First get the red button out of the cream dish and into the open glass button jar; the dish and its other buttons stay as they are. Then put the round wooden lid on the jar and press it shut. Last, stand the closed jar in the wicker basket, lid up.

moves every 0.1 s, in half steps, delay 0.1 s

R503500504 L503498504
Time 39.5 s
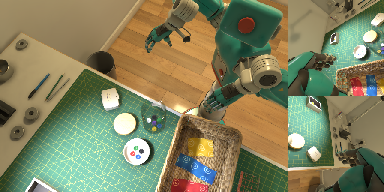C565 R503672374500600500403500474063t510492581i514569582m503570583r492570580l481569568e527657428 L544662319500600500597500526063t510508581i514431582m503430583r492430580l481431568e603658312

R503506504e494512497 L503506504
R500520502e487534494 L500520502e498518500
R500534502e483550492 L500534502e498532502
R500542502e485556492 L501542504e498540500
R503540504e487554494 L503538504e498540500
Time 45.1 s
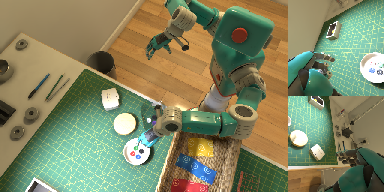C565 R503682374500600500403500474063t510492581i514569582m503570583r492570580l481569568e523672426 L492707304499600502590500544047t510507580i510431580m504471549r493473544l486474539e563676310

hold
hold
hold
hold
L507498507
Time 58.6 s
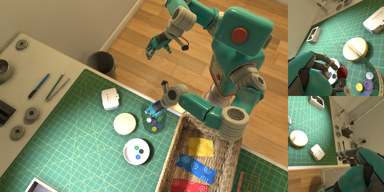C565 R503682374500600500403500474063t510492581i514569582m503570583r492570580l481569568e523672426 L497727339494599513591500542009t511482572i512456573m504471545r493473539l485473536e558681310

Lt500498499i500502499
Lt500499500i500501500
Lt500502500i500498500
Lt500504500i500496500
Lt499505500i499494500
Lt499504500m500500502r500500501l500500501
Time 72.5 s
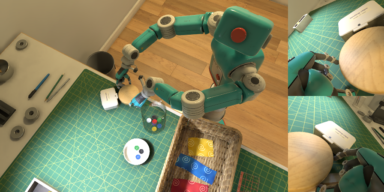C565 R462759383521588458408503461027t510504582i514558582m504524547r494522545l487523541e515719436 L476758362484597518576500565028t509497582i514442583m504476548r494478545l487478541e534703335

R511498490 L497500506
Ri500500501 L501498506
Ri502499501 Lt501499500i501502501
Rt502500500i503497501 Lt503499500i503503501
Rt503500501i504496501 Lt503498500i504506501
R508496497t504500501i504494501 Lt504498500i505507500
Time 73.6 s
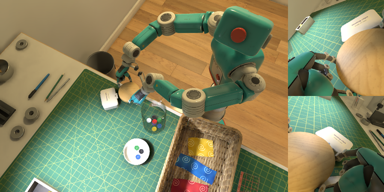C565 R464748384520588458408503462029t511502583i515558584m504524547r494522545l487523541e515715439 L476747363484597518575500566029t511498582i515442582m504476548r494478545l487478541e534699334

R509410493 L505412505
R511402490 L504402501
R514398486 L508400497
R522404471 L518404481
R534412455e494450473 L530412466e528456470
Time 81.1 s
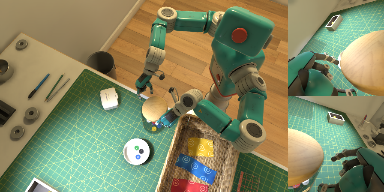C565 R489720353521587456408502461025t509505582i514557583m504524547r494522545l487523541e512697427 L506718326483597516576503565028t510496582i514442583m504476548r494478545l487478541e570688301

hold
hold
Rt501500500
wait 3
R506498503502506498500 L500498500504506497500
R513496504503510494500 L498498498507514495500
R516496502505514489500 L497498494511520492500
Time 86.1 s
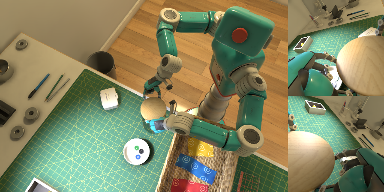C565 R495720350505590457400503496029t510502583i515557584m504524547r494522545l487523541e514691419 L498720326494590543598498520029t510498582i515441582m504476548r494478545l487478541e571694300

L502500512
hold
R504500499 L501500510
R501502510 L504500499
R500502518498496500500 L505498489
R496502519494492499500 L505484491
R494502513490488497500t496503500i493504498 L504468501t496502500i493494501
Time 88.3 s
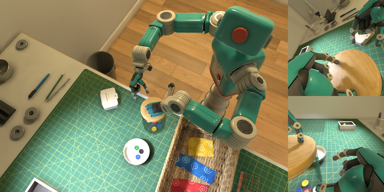C565 R485724355542564436415503448026t511505583i514558583m504524547r494522545l487523541e513709433 L497716337497597524599500511027t511496582i514442583m504476548r494478545l487478541e564688304

hold
Lt495500500
Li501500500
L503512504t494500499i501500499
L502494502i502500499
L504476499500498502500t494499499
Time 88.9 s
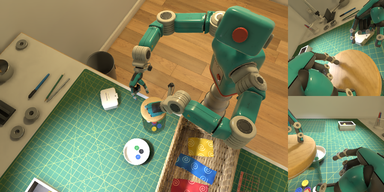C565 R485724355542564436415503448026t511505583i514558583m504524547r494522545l487523541e513709433 L497716337498597524599499511027t509496582i514442582m504476548r494478545l487478541e563688304

L509472495503492504500t499500499i500500501
L517482490507484505500t503500501i499500501
L520492483511476505500t505501501
L521498477513472504500
L521502475513468506500t502500500
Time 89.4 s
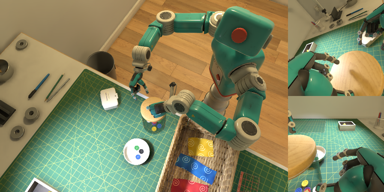C565 R485724355542564436415503448026t511505583i514558583m504524547r494522545l487523541e513708433 L500712334491595529597501525027t509496582i514442583m504476548r494478545l487478541e569688302

L523502475513468506500
L525500474513468506500
L523500477513468504500
L520504481513470504500
R504500501 L516510486511474505500e518504496
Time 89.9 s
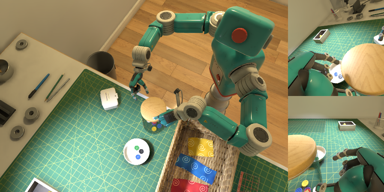C565 R485724355542564436415503448026t511505583i514558583m504524547r494522545l487523541e513708433 L505713327476590536585501553027t510496582i514442583m504476548r494478545l487478541e577692299

R509502495500496500500 L509530493511484505500
R517506488500494500500 L506550499509496505500
R518508483502496498500 L503554504507500505500
R518508483502496498500 L501546506507500505500
R513504492 L501526504
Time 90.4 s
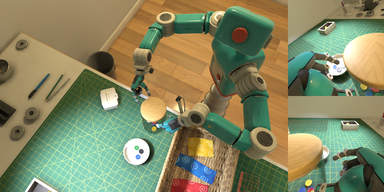C565 R487725351544564438417504445026t511505583i514558583m504524547r494522545l487523541e513709430 L506723325469585542579499561027t510496582i514442583m504476548r494478545l487478541e580696297

L503508504
hold
hold
R506500497 L497498506
R509500493 L493498511500498498500
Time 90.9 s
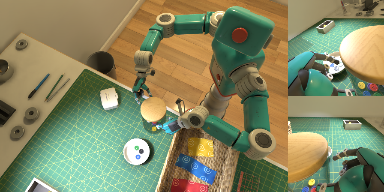C565 R488726350545564438417504444026t511505583i514558583m504524547r494522545l487523541e513709430 L506725326468585543579499561027t510496582i514442583m504476548r494478545l487478541e580697297

R511498490 L494498513
R511498492 L494500515500498498500
R511498492 L494500515500496498500
R511498492i500499500 L494498513
hold
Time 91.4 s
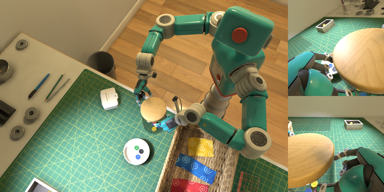C565 R490726348545564438417504444027t509505583i513559582m504524547r494522545l487523541e512709428 L504726328469585542578498563028t508497582i513441583m504476548r494478545l487478541e576695298

R508500497t502501500i502496501 Lt504499500i502504500
Rt503501500i503494501 Lt507498501i504505500
Rt504501500i504492501 Lt510497501i505507500
R508498499t505501500i505491501 L501496508t511495500i505508500
R508486499i505490501 L499484508t513493500i505508500
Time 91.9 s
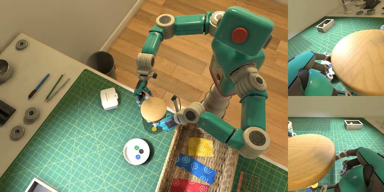C565 R490726347545565438417504445028t509504582i513559583m504524547r494522545l487523541e512708428 L503726328469585542578498563030t509499582i514442582m504476548r494478545l487478541e576695298

R510472499 L499470508
R510456499 L499456508
R512444496 L499444508
R512430496 L499428508
R512418496 L499416508e486462514
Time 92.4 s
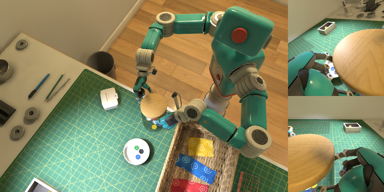C565 R490716348544565438416505445028t509503582i515558583m504524547r494522545l487523541e512702427 L503715328469585541577498563030t511500582i515443582m504476548r494478545l487478541e576691299

R510408497t502503500i499500499 L499408510502502500500
R513404494t503503500i499500498 L501402508
R522408487i499501498 L512408500
R537420477t508502501i502497499 L529420488
R559448462t511502501i504494501e514460472 L551448471
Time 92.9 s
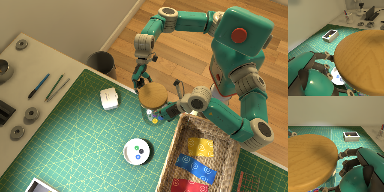C565 R492692346545565438417505445030t505503581i511561581m504524547r494522545l487523541e514690421 L505692327469585542578497563030t512499582i517442582m504476548r494478545l487478541e576683302

R576478449t514502501i506491502 L569476456
R583494442 L576492451
R585498440 L576498451
R585498440t504504501i500498501 L574498452
R587498442t503505501i499497501 L574498454
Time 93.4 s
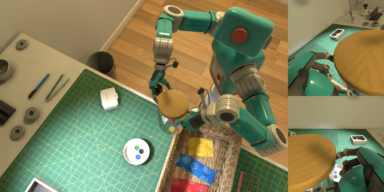C565 R512687331545565438417504445031t508501582i514559583m504524547r494522545l487523541e518683413 L526687311469585542578497563030t511499582i516442582m504476548r494478545l487478541e590692298

R587500442i500495501 L576498453
R585502442t507504501i502492501e533476445 L576500451
R581512445t511503501i505490500e541468448 L572512454
R572528452t513503501i506489500e538478452 L565528461
R549554471e518502465 L541554478
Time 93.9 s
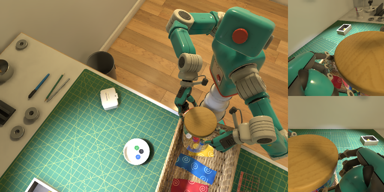C565 R532691316545565438417505445031t507500582i513559583m504524547r494522545l487523541e526675401 L545690297469585542577497563030t512499582i516442582m504476548r494478545l487478541e601704298

R526576486498498500500e497524478 L516576496
R512586496e481548482 L501588506
R510586499e478562483 L499586508
R512576498e479568483 L499576508
R512564498e486562484 L501562508
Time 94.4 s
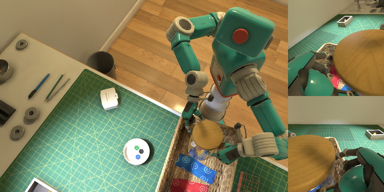C565 R534710315545565438417504444032t508500582i514558583m504524547r494522545l487523541e521687399 L548710295469585542578497563030t511499582i516443582m504476548r494478545l487478541e610718304

R512550498e492550487 L499550508
R510540499e496546486 L499540508
R510532499 L499532508
R510528499 L497526510t499494500i496499501
R510516499 L497516510t498491500i493498501
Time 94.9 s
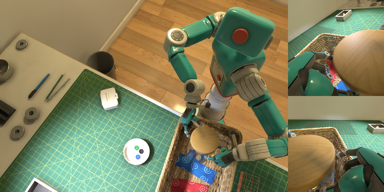C565 R534723315545565438417504444032t509499582i515558583m504524547r494522545l487523541e519697398 L548722296469585542578497563030t509499582i515442583m504476548r494478545l487478541e614723308

L499504508t500489499i493499500
Lt508488499i498503500
Lt515488500i504506500
Rt496505500i495499499 Lt522489500i506507500
R506502499i493497499 L499502504
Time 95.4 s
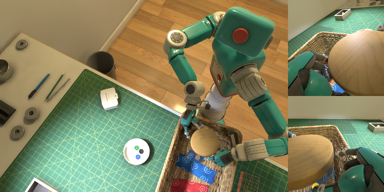C565 R534723314545565438417504444031t512500583i516559583m504524547r494522545l487523541e519697398 L548723296469585542578497563028t505496581i510439582m504476548r494478545l487478541e614723308

R506504499i494495499e501514494 L499504504
R506506501i499491501e501520496
Ri503488502e501518496 L499504504
R502504502i507488502 L500502502
R501504506 L502502500
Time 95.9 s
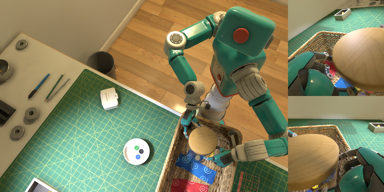C565 R534724314545565438417504444031t507502582i510562582m504524547r494522545l487523541e519700398 L548724296469585542578497562027t513496582i514441582m504476548r494478545l487478541e614723308

R498502514 L507500493
R493498521i501494500 L514496484
R491484523i500494499 L516482484t501506500
R491468523i499499499 L515466488t494515500e486492486
R491450521i499503500 L514450486t493513500
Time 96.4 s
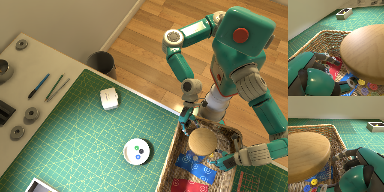C565 R532721319545564438417504444024t509505583i514554582m504524547r494522545l487523541e517698403 L551721291469585542578497563025t518496582i514445582m504476548r494478545l487478541e614722308

R491438519e502454514 L514438486t497503500
R490430517e504448518 L512430486t501497500
R492430517i500502500 L511430488
R494440517i500501500 L509440493
R498454512 L507454495t500499500
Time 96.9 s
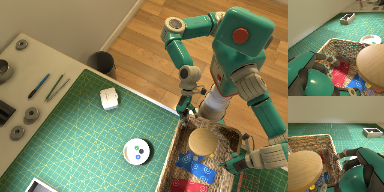C565 R529705323545565438417504444026t509505583i514558583m504524547r494522545l487523541e517687407 L553705287469585542578497563027t516498582i514445582m504476548r494478545l487478541e608713302

R499474508 L506474499t500499500
L504490501
R503498504
hold
hold
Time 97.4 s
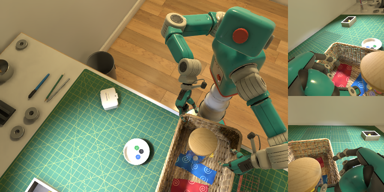C565 R528701323545564438417504444026t509505583i514558583m504524547r494522545l487523541e518685408 L554700287469585542578497563027t517497582i514445582m504476548r494478545l487478541e607711301

hold
hold
hold
hold
hold
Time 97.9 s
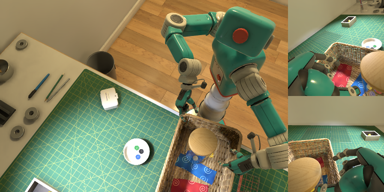C565 R528701323545564438417504444026t509505583i514558583m504524547r494522545l487523541e518685408 L554700287469585542578497563026t517497582i514445582m504476548r494478545l487478541e607711301

done
